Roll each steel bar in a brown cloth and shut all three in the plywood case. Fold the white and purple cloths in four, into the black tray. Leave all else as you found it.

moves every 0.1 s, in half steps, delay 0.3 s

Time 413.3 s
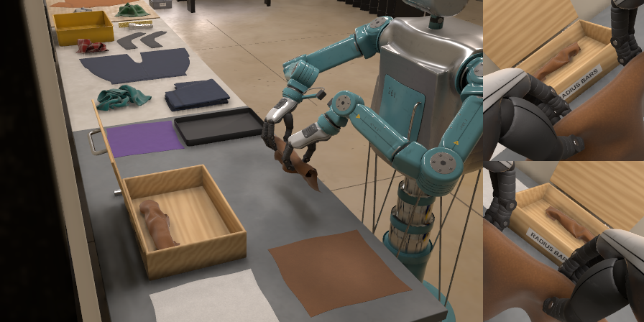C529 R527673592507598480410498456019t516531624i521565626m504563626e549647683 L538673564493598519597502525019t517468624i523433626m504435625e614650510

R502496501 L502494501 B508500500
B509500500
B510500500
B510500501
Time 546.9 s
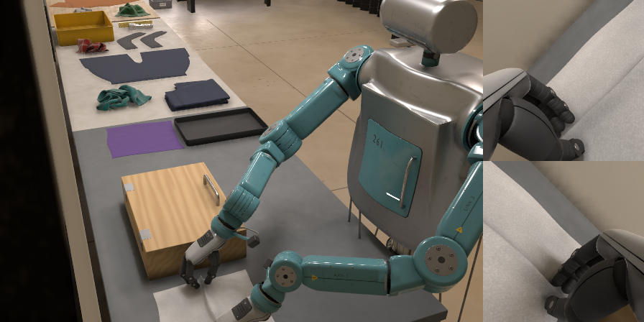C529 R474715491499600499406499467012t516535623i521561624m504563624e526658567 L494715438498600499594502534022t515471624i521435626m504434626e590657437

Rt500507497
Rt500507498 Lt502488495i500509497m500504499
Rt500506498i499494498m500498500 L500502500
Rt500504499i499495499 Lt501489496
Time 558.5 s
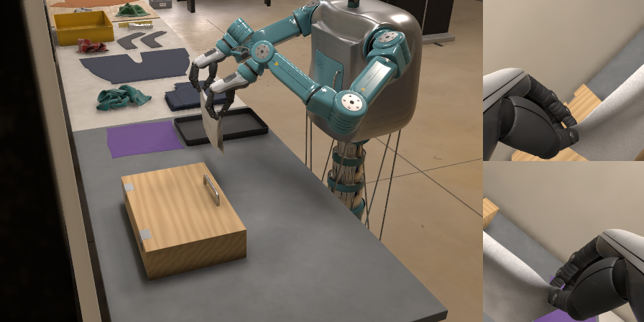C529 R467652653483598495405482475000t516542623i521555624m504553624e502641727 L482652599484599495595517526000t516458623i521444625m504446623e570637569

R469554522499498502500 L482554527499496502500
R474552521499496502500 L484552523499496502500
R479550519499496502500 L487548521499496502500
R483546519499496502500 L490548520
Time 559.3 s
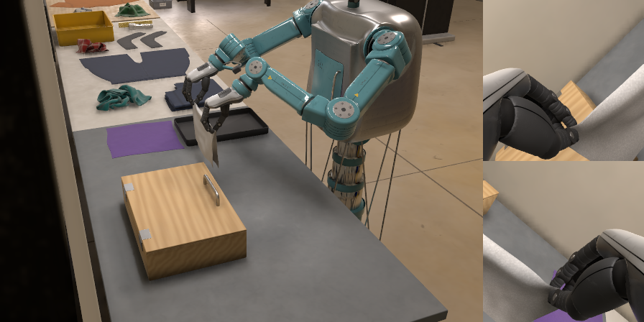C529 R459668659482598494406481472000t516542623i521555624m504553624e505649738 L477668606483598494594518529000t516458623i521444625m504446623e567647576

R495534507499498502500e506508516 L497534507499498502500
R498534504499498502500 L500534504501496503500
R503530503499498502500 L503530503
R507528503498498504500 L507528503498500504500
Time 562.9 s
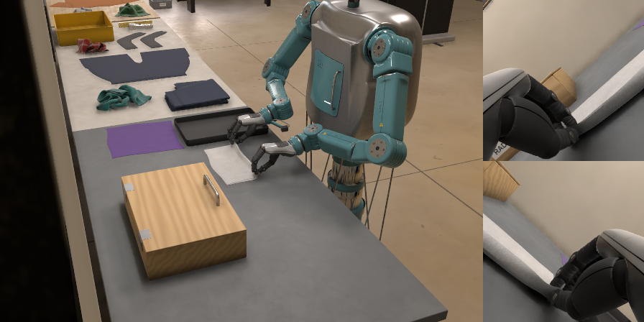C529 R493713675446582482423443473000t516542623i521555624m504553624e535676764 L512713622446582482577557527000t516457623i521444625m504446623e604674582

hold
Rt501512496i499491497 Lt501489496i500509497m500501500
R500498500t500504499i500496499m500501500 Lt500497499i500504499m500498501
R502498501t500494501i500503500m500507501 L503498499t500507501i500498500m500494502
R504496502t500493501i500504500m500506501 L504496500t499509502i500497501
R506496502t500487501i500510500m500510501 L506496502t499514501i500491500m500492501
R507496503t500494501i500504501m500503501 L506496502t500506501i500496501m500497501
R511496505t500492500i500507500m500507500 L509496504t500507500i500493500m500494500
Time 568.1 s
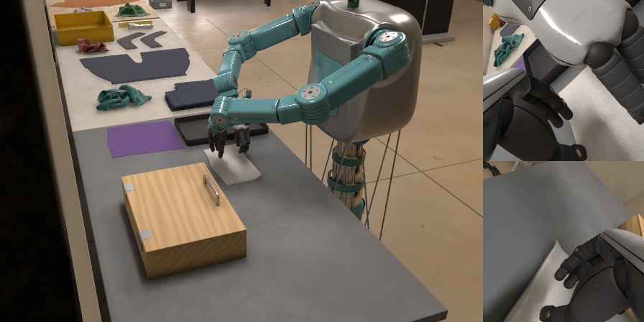C529 R499703647500600499534499406035t515522624i521572625m504572625e501642738 L479703640500600501534501406034t515478624i521428626m504428625e551641593

hold
R500516500 L500516500
R500532500 L500532500
R500538500 L499536502
R500534500 L498532499
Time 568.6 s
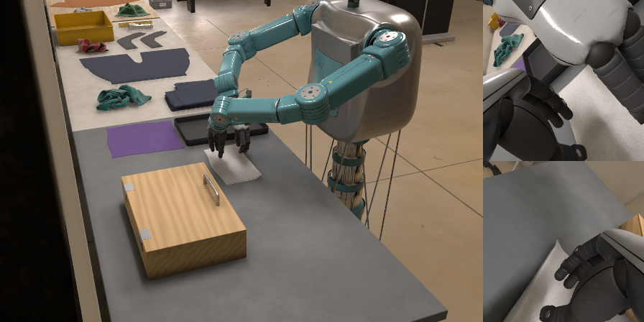C529 R499703647500600499534499406035t515522624i521572625m504572625e501642738 L479703639499600501534501406034t515478624i521428626m504428625e551642593

R501528503 L500528500
R501524503e503506497 L499524502
R500520500 L499520502
R500516500 L498516499
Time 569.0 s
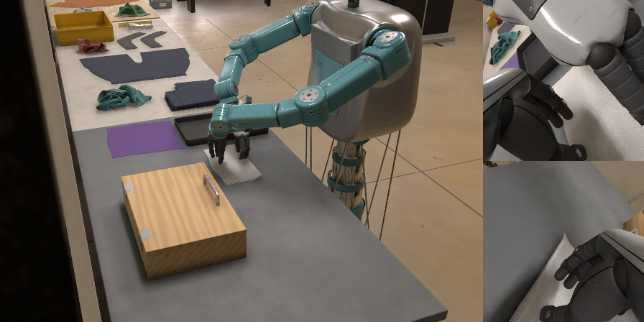C529 R499710647500600499534499406035t515522624i521572625m504572625e503646737 L479710639500600501534501406034t515478624i521428626m504428625e550644596

R500512500 L498512499
R500508500 L500508500
Lt500501500
hold
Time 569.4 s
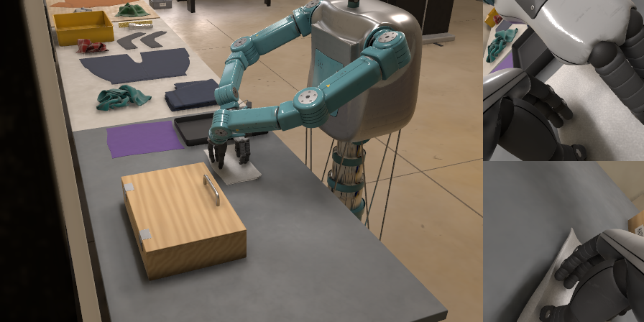C529 R499714648500600499534499406035t515522624i521572625m504572625e504647736 L479714640500600501534501406034t515478624i521428626m504428625e550646598

hold
Rt500502500m500499500 Lt500498500i500502500
Rt500508499i500496500m500498500 Lt501493499i500505499m500502500
Rt501513498i500493499m500496499 Lt501488498i500508498m500503499
Rt501514497i500492498m500495498 Lt501488498m500504499
Rt501513497i500492498m500495499 L501506498t501488497i499507498m500504499
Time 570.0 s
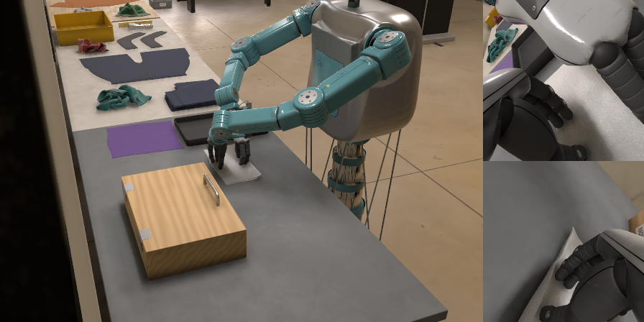C529 R499715648500600499534499406034t515522624i521571625m504571625e504647736 L479715640499600501534501406034t515478624i521429625m504429625e550647599

Rt500506499i500495500 Lt500493499m500503500
Rt500503499i500496500m500497500 Lt500495499i500505500m500503500
Rt500500501i500498500 Lt500498500
Lt500498500m500502500
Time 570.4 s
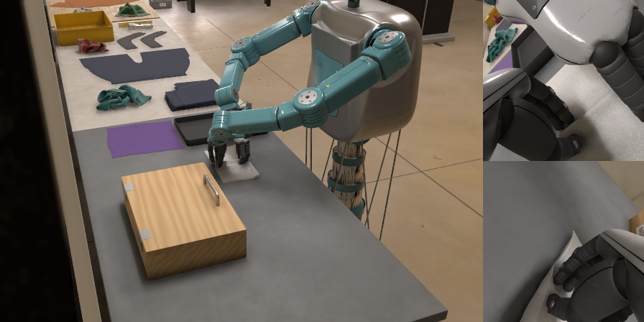C529 R499715648500600499534499406012t516537621i521563623m504566624e504648736 L479715640499600501534501406013t516464622i521438623m504434624e550647599

Rt500498502i500500501m500499501 Lt500500501
Rt500500501i500499500 Lm500502500
Rm500498500 Lt499501501m500501501
Rt500502500i500498500m500497500 Lt500499500i500502500m500502501
Rt501500500m500498500
Rt501504499i500496500m500497500 Lt500494498i500505499m500504499
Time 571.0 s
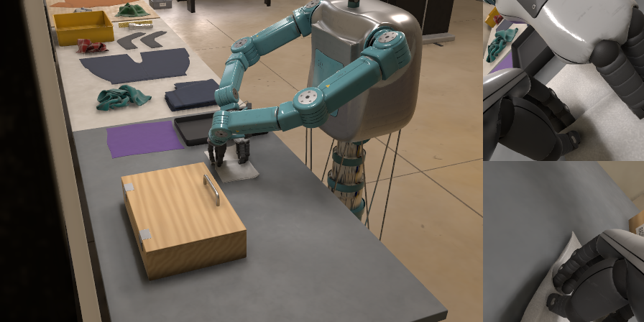C529 R499715648500600499534499406010t515537623i521561624m504563624e504648736 L479715640499600501534501406007t516461622i521441623m504437624e550647599

Ri500496499
Rt501506498i500495498m500497499 Lt500492497i500505498m500503499
Ri500496499 Lt500493498i499505499m500502500
Rt500503500 Lt500494498
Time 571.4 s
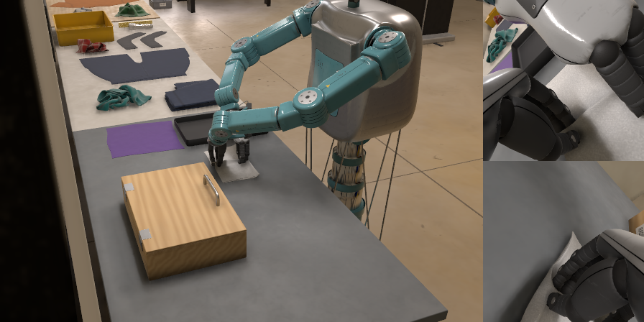C529 R499715648500600499534499406006t516539623i521559625m504560624e504647736 L479715640499600501534501406004t516461622i521443624m504440624e550647599

Rt500501500i500498500
Ri500499500m500500501 Lt500496499i500504499
Rt500499500 Lt500498500i500502500
Rt500498501i500501500 Lt500499500i500501500m500499501
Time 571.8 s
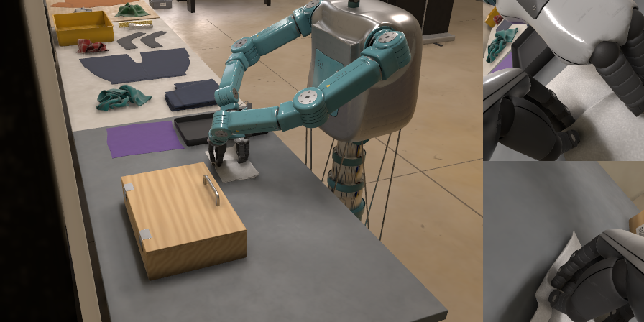C529 R499715648500600499534499406002t515541622i521557624m504558624e504648736 L479715640499600501534501406002t516460622i520444624m504442624e550647599

Ri501500500
Rt501505499i500496499m500498500 Lt500493498i500505499m500502500
Rt501511496i500492498m500496499 Lt501487495i500509497m500504498
Rt502513495i499491497m500495498
Ri499491497 Li499509497m500504499
Rt502513495 Lt501487495
hold
Li500510496
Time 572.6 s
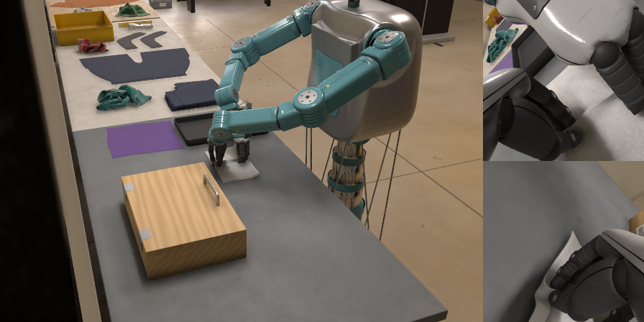C529 R499715648500600499534499406000t515541623i521556624m504556624e504647736 L479715640499600501534501406001t516460623i521444624m504444624e550647599

Rm501496499 Lt501486495
hold
R500500500 L501504498
R500496500 L501500498m501503499
R498490499i500491497 L501494498
R498486499 L501488498
R500480500t502514495 L500480500m500504498e497484486
R500474500m500496498 L500474500
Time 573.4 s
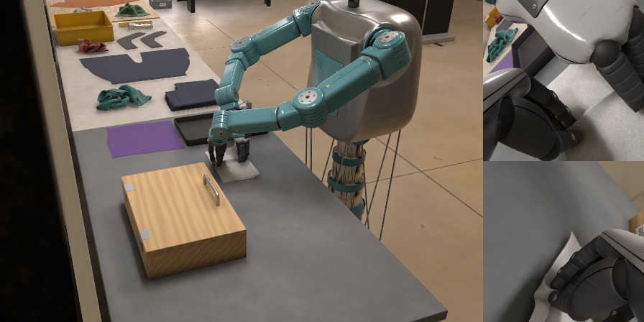C529 R499714648500600499534499406000t515541623i520556624m505555624e504647736 L479714640499600501534501406001t516460623i521444625m504444624e550647599

R500468500i499491496 L500468500
R499464502i499490496 L500462500
R499458502m500495498 L499458502
R500454500 L499456502
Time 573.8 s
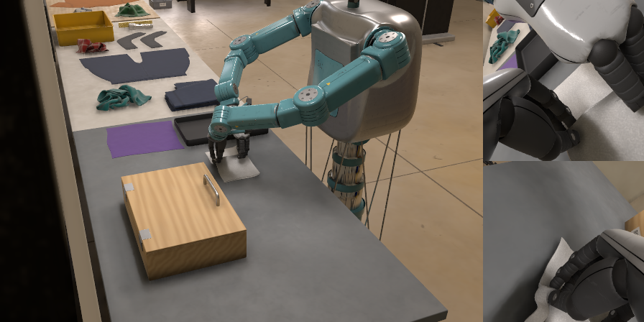C529 R499709648500600499534499406000t515541623i521556625m505555624e502645738 L479709640499600501535501406001t516460623i521444625m504444624e550643595

R500456500 L499454502
R499458502e491474507 L499456502
R498460504e491474507 L498460504
R498462504e492478508 L500464504
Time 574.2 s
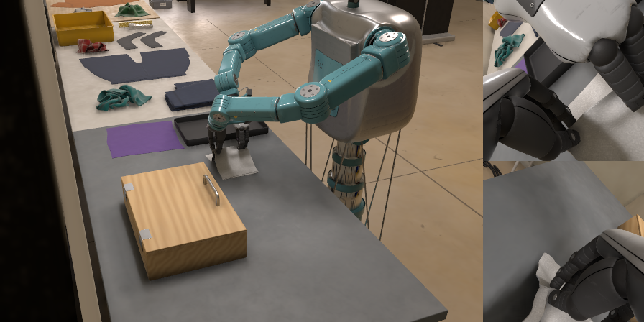C529 R499700648500600499534499406000t515541623i521556625m504555625e501640739 L479700640499600501535501406001t516460623i521444625m504445624e550639592

R500464506e494482508 L500464506
R497466512e495482513 L498466510
R496466516 L496466514
R497466518 L497466518
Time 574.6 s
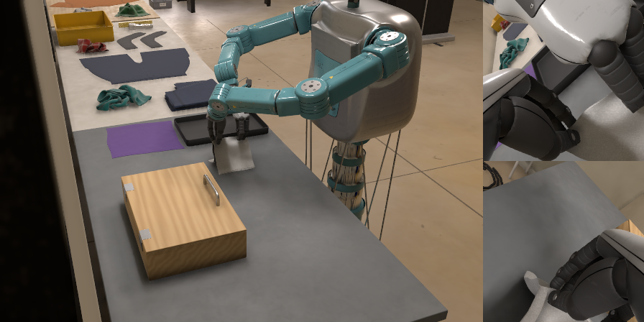C529 R499691649500600499534499406000t515541623i521556625m504555625e499636741 L479691641499600501534501406001t516460623i521444625m504445624e550635590

R496468520 L496468520
R496470520 L495470522
R495470522 L494470524
R494470524 L494470526
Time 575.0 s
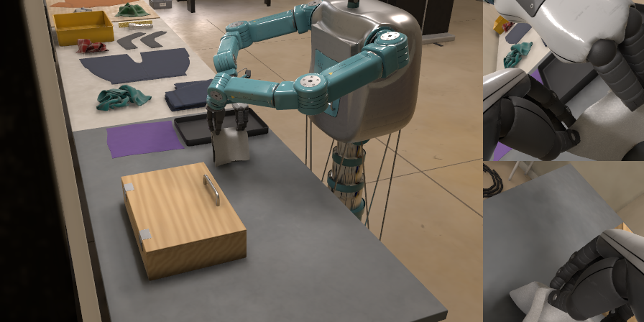C529 R498684652500600499534499406000t515541623i521556625m504555625e498632745 L478684644499600501534501406001t516460623i522444625m504445624e548632591

R496476520 L496476520
L498488510
R499498502501500498500
hold
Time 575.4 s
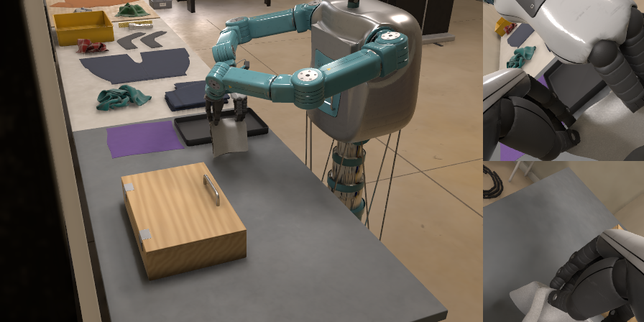C529 R497679657500600499534499406000t515541623i521556625m504555624e498630749 L477679649499600501534501406001t516460623i522444625m504445624e546629593

hold
hold
hold
hold
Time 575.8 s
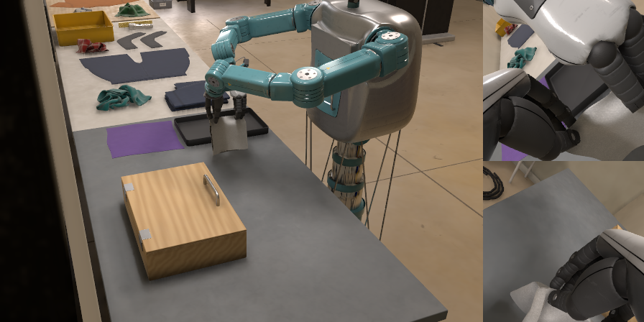C529 R497678657500600499534499406000t515541623i521556625m504555624e498629750 L477678650499600501534501406001t516460623i522444625m504445624e546629594

hold
hold
hold
hold
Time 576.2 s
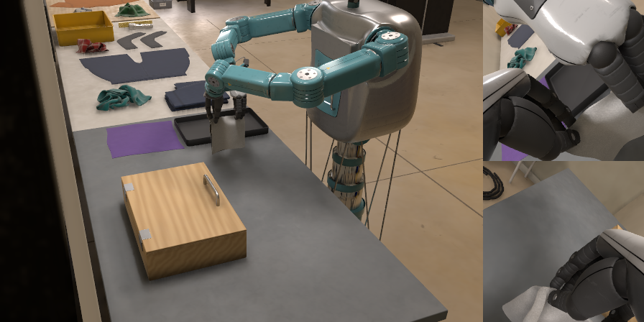C529 R497678657500600499534499406000t515541623i521556625m504555624e498629750 L477678650499600501534501406000t516460623i522444625m504445624e546629594

hold
hold
hold
hold
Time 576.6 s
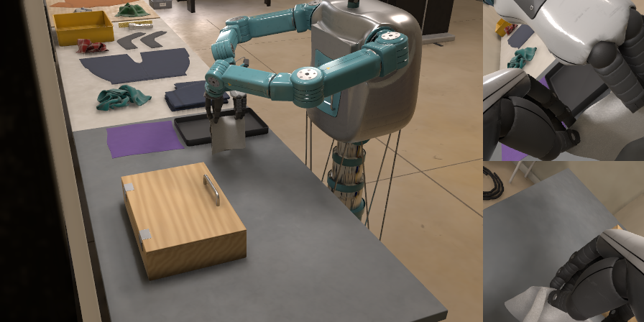C529 R497678657500600499534499406000t515541623i521556625m504555624e498629750 L477678650499600501534501406000t516460623i522444625m504445624e546629594

hold
hold
hold
hold
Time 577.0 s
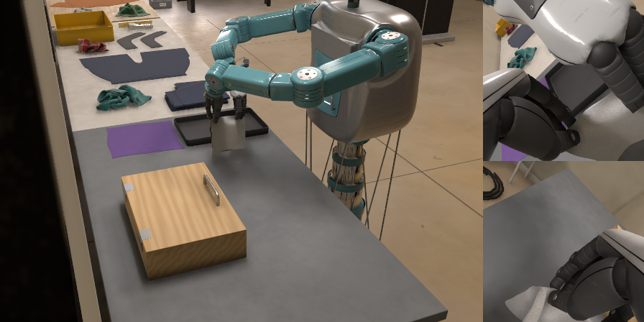C529 R497678657500600499534499406000t515541623i521556625m504555624e498629750 L477678650499600501534501406000t516460623i522444625m504445624e546629594

hold
hold
hold
hold
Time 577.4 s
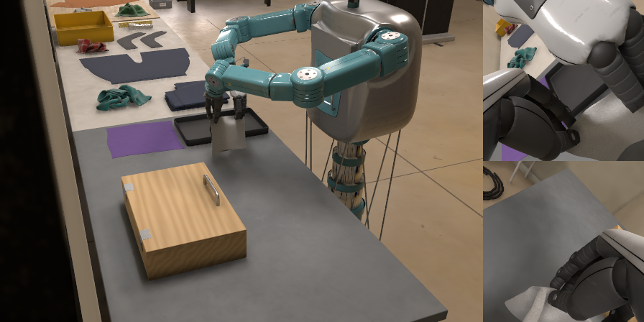C529 R497678657500600499534499406000t515541623i521556625m504555624e498629750 L477678650499600501534501406000t516460623i522444625m504445624e546629594

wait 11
B500499500
B501493500
B501483500
B502471500
B503461500
B504452501
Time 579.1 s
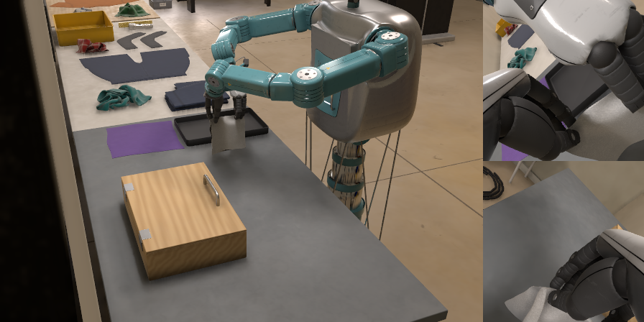C529 R497678658500600500534500406000t515541623i521556625m504555624e497629751 L476678650499600501534501406000t516460623i522444625m504445624e545629595

B504445501
B505440500
B505437500
B505437501
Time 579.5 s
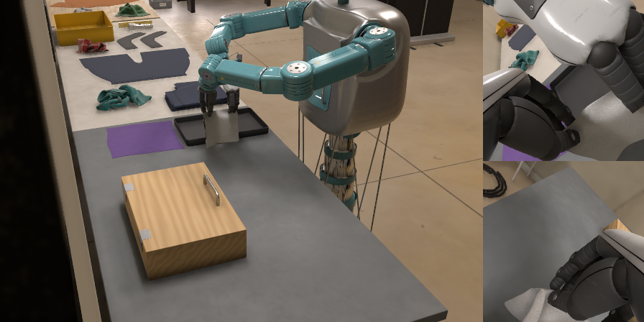C529 R490678673500600500534499406000t515541623i521556625m504555624e490629766 L470678665499600501535501406000t516460623i522444625m504445624e539629610

B505439501
L501500498 B504442500
B504448500
B504455500
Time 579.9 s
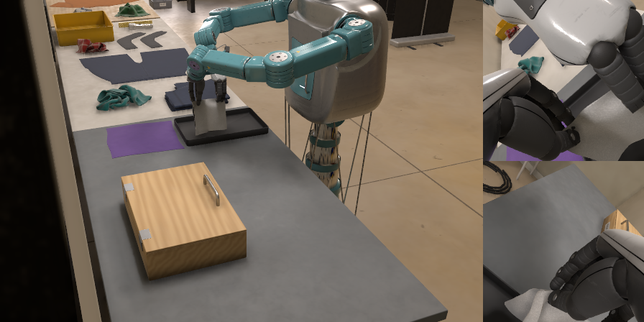C529 R478678699500600499534499406000t515541623i521556625m504555624e479629791 L458678691499600501535501406000t516460623i522444625m504445624e527629635

B503464500
B502475501
B501486501
hold
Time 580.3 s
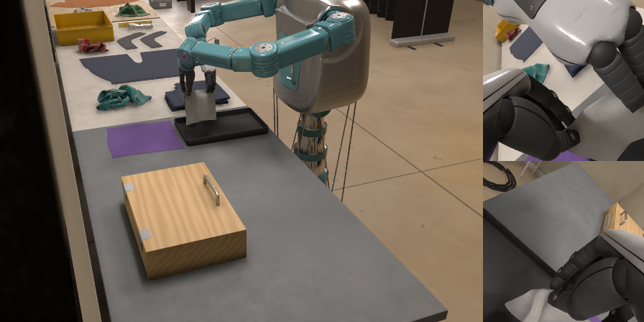C529 R467678723501600499534499406000t515541623i521556625m504555624e467629816 L447678715499600501535501406000t516460623i522444625m504445624e516629660

hold
hold
hold
hold
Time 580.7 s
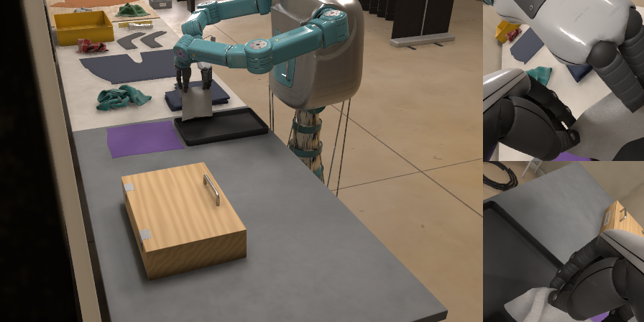C529 R465678728501600499535499406000t515541623i521556625m504555624e466629820 L445678720500600501535501406000t516460623i522444625m504445624e514629664

hold
hold
hold
hold
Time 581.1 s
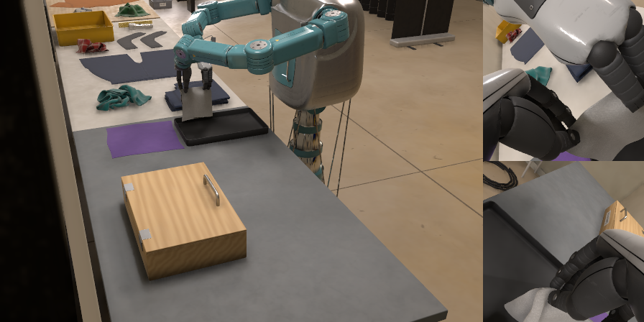C529 R465678727500600499535499406000t515541623i521556625m504555624e466629819 L445678719499600501535501406000t516460623i522444625m504445624e515629663

hold
hold
hold
hold
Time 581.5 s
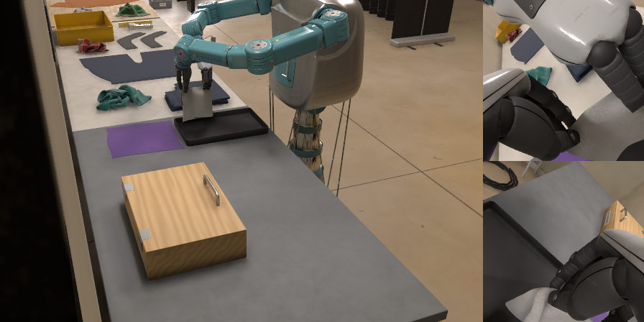C529 R465678727500600499535499406000t515541623i521556625m504555624e466629819 L445678719499600501535501406000t516460623i522444625m504445624e515629664

hold
hold
hold
hold
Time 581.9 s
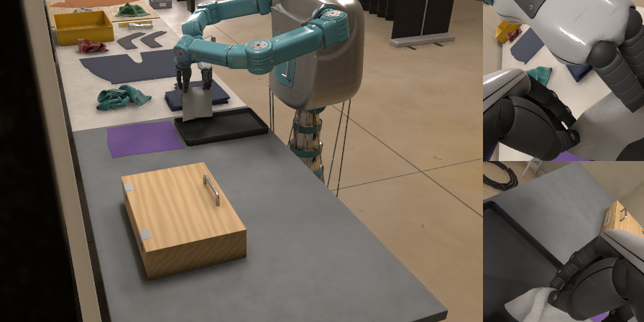C529 R465678727500600499535499406000t515541623i521556625m504555624e466629819 L445678719499600501535501406000t516460623i522444625m504445624e515629664

hold
hold
hold
hold
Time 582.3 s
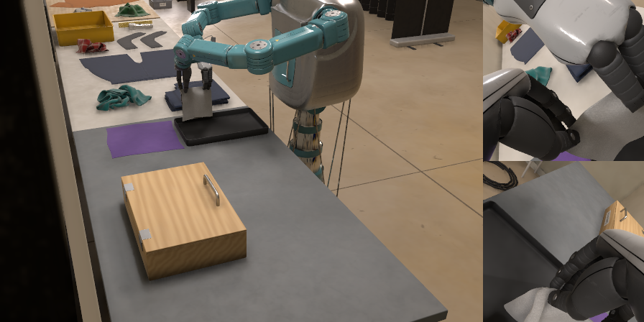C529 R465678727500600499535499406000t515541623i521556625m504555624e466629819 L445678719499600501535501406000t516460623i522444625m504445624e515629664

hold
hold
hold
hold
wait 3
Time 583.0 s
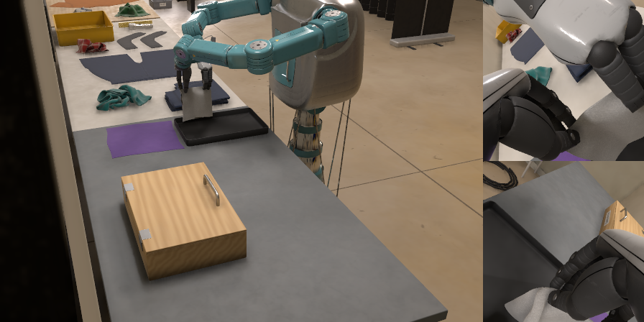C529 R465678727500600499535499406000t515541623i521556625m504555624e466629819 L445678719499600501535501406000t516460623i522444625m504445624e515629664

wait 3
R500508504 L500508504
R503518508 L503516508
R503522508 L503522508498500499500
R503522503502500501500 L503522503
R503522497504500502500 L503522497502500501500
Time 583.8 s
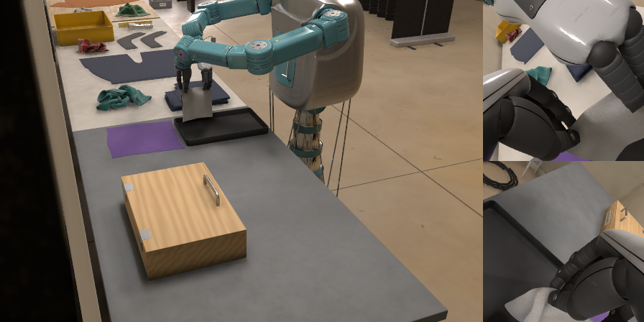C529 R465679728500600499535499406000t515541623i521556625m504555624e466629820 L445679720499600501535501406000t516460623i522444625m504445624e515629664

R505522489504500502500 L505522489504500502500
R507520483504500502500 L505520483504500502500
R508518482504500502500 L506518481504500502500
R507516479506500502500 L507516479506500502500
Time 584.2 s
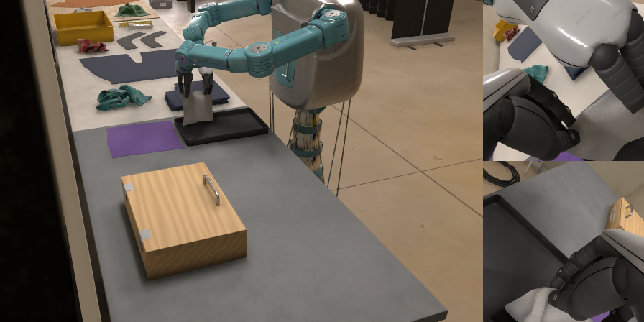C529 R466684728500600501535501406000t515541623i521556625m504555624e466632820 L446684720499600501535501406000t516460623i522444625m504445624e515632664

R507514479506500502500 L509514480506500500500
R507512479506500502500 L509512480506500500500
R509510478506500502500 L509512478506500502500
R509510478506500502500 L507512477506500502500
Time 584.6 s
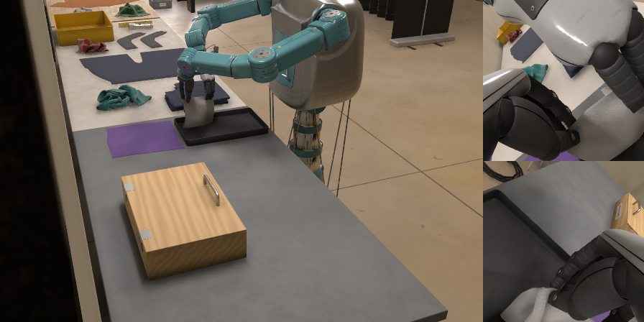C529 R468688723498600505535505406000t515541623i521556625m504555624e466633813 L448688715498600505535505406000t516460623i522444625m504445624e519636660

R507512477506500502500 L508512475506500502500
R508516475506500502500 L508516475506500502500
R508518475507500503500 L507518477507500503500
R509520478507500503500 L509520478508500501500
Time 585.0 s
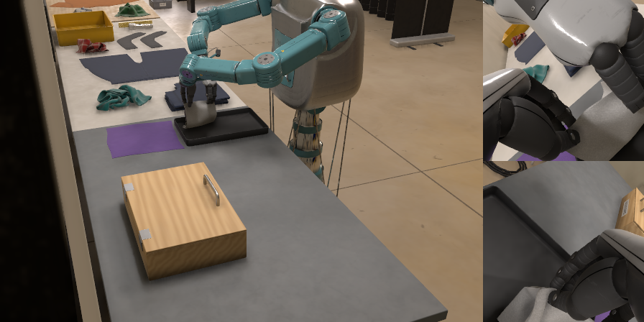C529 R469690719497600509535509407000t515541623i521556625m504555624e466633808 L449690711497600509535509407000t516460623i522444625m504445624e521638657

R509522478506500502500 L508522475506500500500
R510526476506500502500 L507526477506500502500
R508526475507500503500 L507526477507500503500
R507526477507500503500e509500463 L510528476507500503500
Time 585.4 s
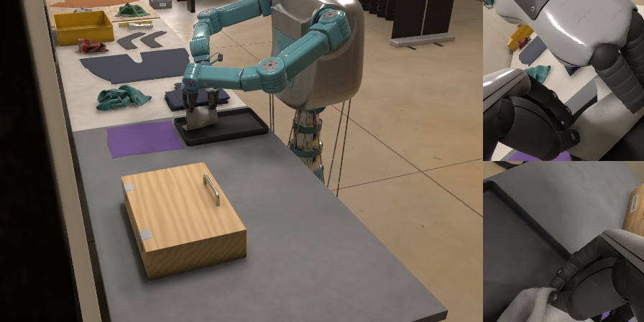C529 R471694715495599514534515407000t515541623i521556625m504555624e467634801 L451694707495599514535515407000t516460623i522444625m504445624e525642654

R509526478506500502500 L510526476506500502500
R509526478506500502500 L509526478506500502500
R509528478 L507526477506500502500
R507526477504500502500 L507528477504500502500
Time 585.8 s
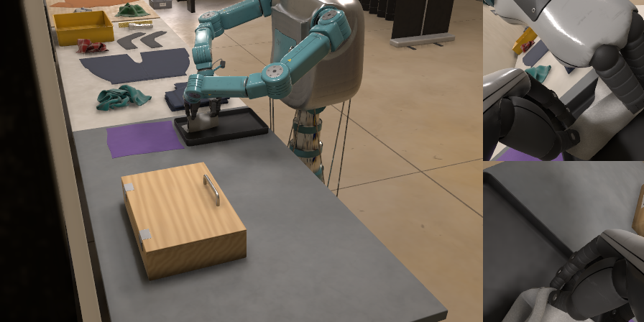C529 R473699710493598519534520408000t515541623i521556625m504555624e469635793 L453700702493598519534520408000t516460623i522444625m504445624e529646653

R507526477503500503500 L509528478504500502500e506508496
R507526477503500503500 L507526479504500502500
R509528480504500502500 L507528479504500502500
R509528480506500502500 L508530482504500502500
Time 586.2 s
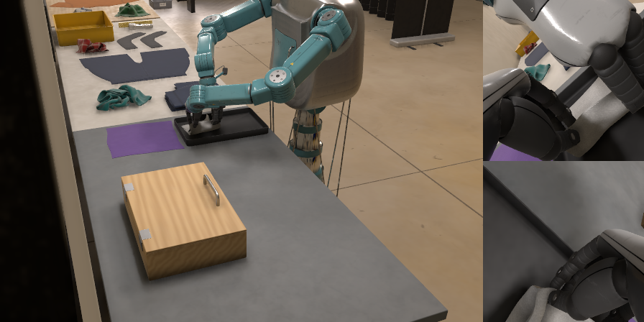C529 R475705705492597522534523409000t515541623i521556625m504555624e472637786 L455705697492597522534524409000t516460623i522444625m504445624e531649652

R509526480 L508526482504500502500
R505516487502500501500 L505516487
R502508496
hold
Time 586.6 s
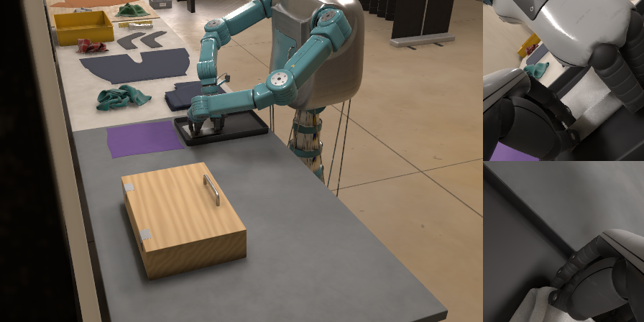C529 R476711701491596525533527410000t515541623i521556625m504555624e476640779 L456711693491596525534526410000t516460623i522444625m504445624e533651653

hold
hold
Rt502513495i500491496m500496498 Lt501488496i499509497m500503499
Rt501506498i500495498m500499499 Lt500494499i499505499m500501500
R499498497t500495501i500503501m500505501 L499500497t499504501i499497500m500496501
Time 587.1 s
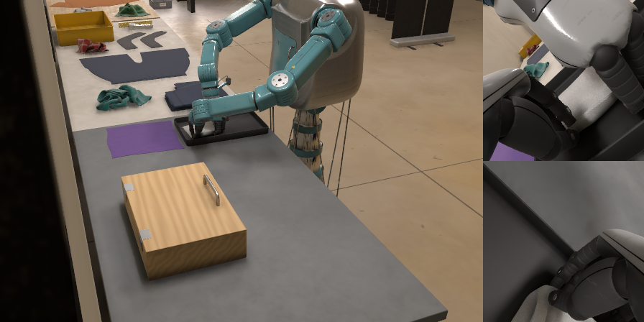C529 R477713700491596526533527410000t515541623i521556625m504555624e478641776 L457712692490596525534527410001t516460623i521444625m504445624e534652653

R500498496t500492501i500505501m500506501 L500498496t499507501i500495500m500495501
R502498494t500489502i500507501m500507501 L502496496t499509501i500493501m500493501
R502496494t500491501i500507500m500506500 L502496496t500508500i500493500m500494500
R503494493i500504500 L502496494t500505500i500496500m500496500
R504492491498500499500t500496500i500504500m500504500 L502492490498500499500t500504500i500496500m500496500
R505490487496500498500t500497500i500503500m500504500 L504488486496500498500t500504500i500496500m500496500
